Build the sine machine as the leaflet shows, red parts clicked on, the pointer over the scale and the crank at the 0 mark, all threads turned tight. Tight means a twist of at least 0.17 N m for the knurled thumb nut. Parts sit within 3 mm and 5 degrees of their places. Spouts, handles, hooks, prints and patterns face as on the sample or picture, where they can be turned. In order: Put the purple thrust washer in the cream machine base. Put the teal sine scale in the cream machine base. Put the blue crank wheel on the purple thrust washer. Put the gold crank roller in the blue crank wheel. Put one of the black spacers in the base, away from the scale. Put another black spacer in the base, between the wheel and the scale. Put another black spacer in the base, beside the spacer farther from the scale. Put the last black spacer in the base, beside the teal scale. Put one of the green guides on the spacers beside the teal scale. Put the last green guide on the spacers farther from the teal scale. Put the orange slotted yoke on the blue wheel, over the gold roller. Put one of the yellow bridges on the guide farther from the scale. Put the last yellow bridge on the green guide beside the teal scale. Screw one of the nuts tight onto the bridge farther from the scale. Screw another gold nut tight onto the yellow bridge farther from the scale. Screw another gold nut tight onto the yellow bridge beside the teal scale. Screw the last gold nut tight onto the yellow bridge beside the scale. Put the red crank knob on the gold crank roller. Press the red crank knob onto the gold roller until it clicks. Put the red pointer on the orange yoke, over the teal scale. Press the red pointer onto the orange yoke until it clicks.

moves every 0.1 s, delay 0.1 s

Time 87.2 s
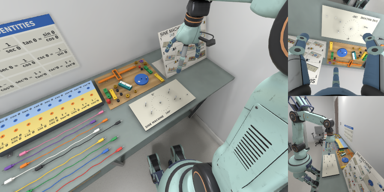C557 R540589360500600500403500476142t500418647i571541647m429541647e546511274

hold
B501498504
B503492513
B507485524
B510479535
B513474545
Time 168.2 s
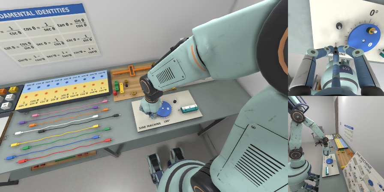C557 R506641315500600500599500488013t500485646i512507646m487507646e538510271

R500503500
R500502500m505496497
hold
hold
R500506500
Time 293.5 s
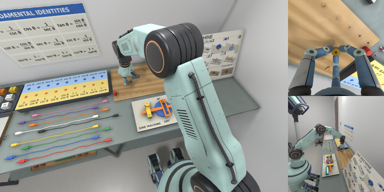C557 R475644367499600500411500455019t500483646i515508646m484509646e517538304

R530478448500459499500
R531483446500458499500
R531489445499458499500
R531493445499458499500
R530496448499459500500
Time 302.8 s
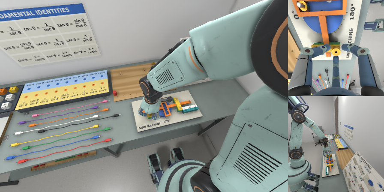C557 R506642314500600500480500402035t500474646i522513647m478512647e538511271

R500500500500449500500t500504500i496498500m505497500
R500500500500465500500t500504500i496497500m504497500
R500500500500483500500t500504500i496497500m503498500
Rt500504500i496498500
Rt500501499i497498498m504498498
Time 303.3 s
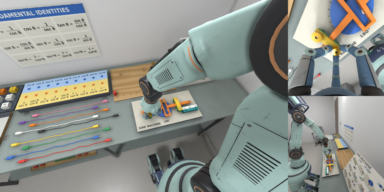C557 R506642314500600500543500410022t500481646i517510647m484509647e538511272

Rt500505497i492495495m509495495
Rt500509495i487492492m514492492
R500500500500504500500t500507497i488493494m512493494
R500500500500525500500m511494494
R500500501500547500500i489493495
R500500501500556500500t500507497i488494494m511493494
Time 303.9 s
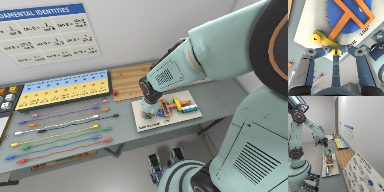C557 R506643314500600500518500402019t500482645i516509646m486508646e538511272

R500499500500558500500t500509496i487493493m512492493
R500499500500560500500t500510496i485492492m514491492
R500500500500559500500t500511495i484492491m515490491
R500500500500559500500i484492492
R501499500500559501500m514491492
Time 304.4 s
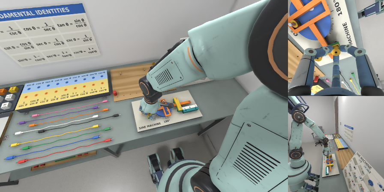C557 R506643314500600500427500431018t500482645i516509646m487508646e538511272

R501499499500559501500
R500500499500559500500
R500499499500559500500
R500499499500559500500
R500500499500559501500
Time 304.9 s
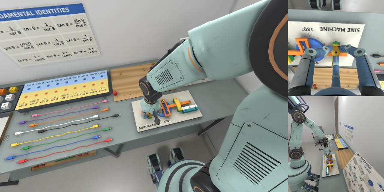C557 R506643315500600501406500535018t500482645i515509646m486508646e538511271

R499499499500559501500i486492492m515490491
R499499499499560501500
R499500499499559501500
R499499499500559500500
R499499499500559500500
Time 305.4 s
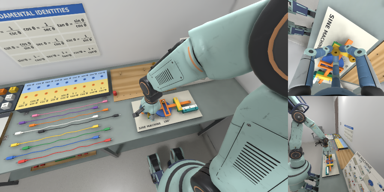C557 R506643314500600500490500600018t500482645i515509646m486508646e538511272

R499499500500560501500
R499499500500559501500
R498499500500559500500
R498499500500559500500i487490492
R498499500501559501500
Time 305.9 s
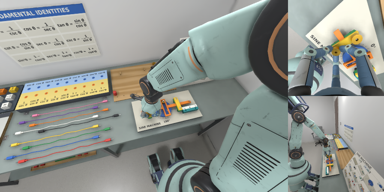C557 R506643314500600500590500543018t500483645i515510646m486508646e537511272

R499499500501560501500
R499499501500559500500
R499499501500556500500t500508496i489493494m511492493
R499499501500539500500t500503499i496498498m504497498
R499499501500520500500t500499500i501501500m499501500
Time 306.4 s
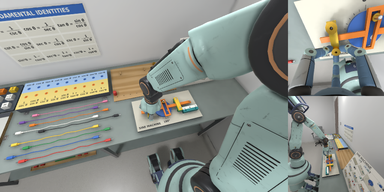C557 R506643314500600500586500448019t500482645i516509646m486508646e538511272

R499499501500508500500t500497500i502502500m497502500
Rt500495500i504502500m496502500
Rt500494501i505503500m492503500
Ri504502500
R500500500500496500500i502501500m496502500
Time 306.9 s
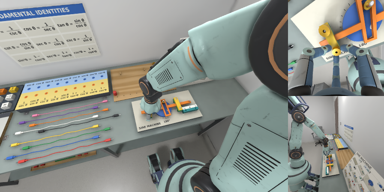C557 R506642314500600500575500433031t500477646i521512646m480512646e538511272

R500500500500477500500
R500500500500457500500
R500500500500447500500
R500500500500445500500
R500500500500445500500
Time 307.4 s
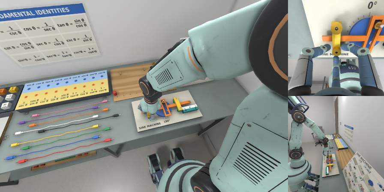C557 R506642314500600500598500482034t500475647i522512646m478513646e538511272

R500500500500445500500
R500501500500445500500
R500501500500445500500
R500500501500445500500t500499500
R500500501500444500500
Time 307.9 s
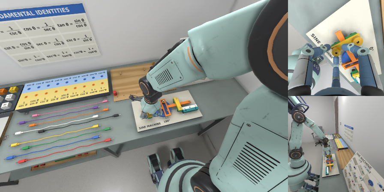C557 R506643314500600500566500575034t500475647i522512646m478513646e538511272

R500500500500445500500
R500500500500445500500
R500500500500444500500
R500500500501446500500
R500500500501445499500
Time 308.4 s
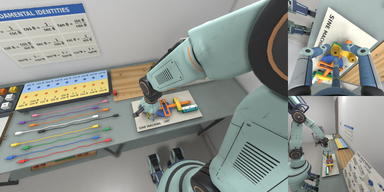C557 R506643315500600500468500595035t500474647i522512646m478513646e538511272

R500500500500444499500
R500500500500444499500
R500500500500445500500
R500500500500445500500
R500500500500446499500
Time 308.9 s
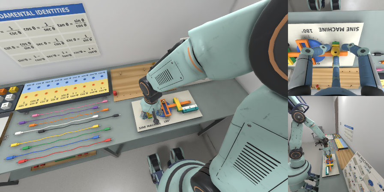C557 R506643315500600500402500519035t500474647i522512646m478513646e538511272

R500500500500445499500
R500500500500445500500
R500500500500445500500
R500500500500444500500
R500500500500445500500
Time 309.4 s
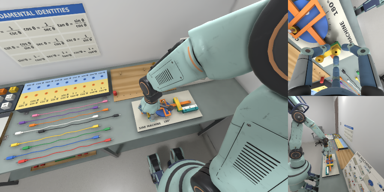C557 R506643315500600500442500419035t500474647i522512646m478513646e538511272

R500500500500446499500t500505500i496498500m504497500
R500500500501445499500
R500500500501448500500t500505500
R500500500500466500500t500505500i496498500m504498500
R500500500500485500500t500504500i496498500m504498500
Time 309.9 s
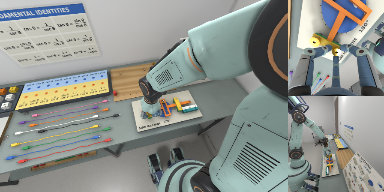C557 R506643315500600501535501406026t500479647i519511646m482510646e538511272

R500500500500495500500t500503500m504498500
Rt500502499i497498499m503498499
Rt500506497i493496496m506496496
Rt500509496i489493494m511494494
R500500500500504500500
R500499500500525500500t500508496
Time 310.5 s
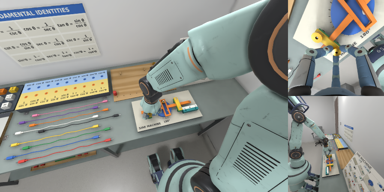C557 R506643315500600500543500410019t500483646i516509646m485508646e538511272

R500499500500547501500m509495495
R500499500500557501500i488494494m510494495
R500499500500559500500t500510495i486493493m511493494
R500499500499559500500t500511495i485493492m512492493
R500499500500559501500t500512494i484492491m513492492
